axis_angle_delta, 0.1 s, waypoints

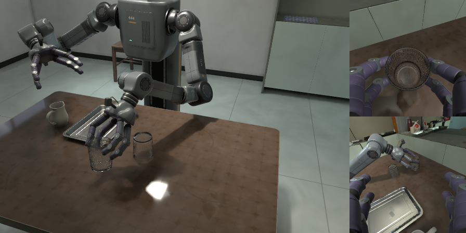R 636 -81 265, 35 85 -38, 90 -42 -11, 151, tips 22 -87 176, 22 87 176, -22 87 176, -22 -87 176. L 816 234 118, 76 -14 -63, -26 -96 -9, 67, tips 22 43 175, 22 -43 176, -22 -41 176, -22 41 176. Camera 1467 782 712, -80 -35 -49, -41 91 2

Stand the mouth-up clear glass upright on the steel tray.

right position: 0.0 0.0 0.0; rotation: -0.40 -0.58 -0.71 0.1
left position: -6.1 -4.5 -0.2; rotation: -0.62 0.29 0.73 2.6; gripper: 5.2; thumb: 0.0 -2.1 -0.5; index: 0.0 3.1 -0.8; middle: 0.0 3.1 -0.9; ring: 0.0 -3.1 -0.9
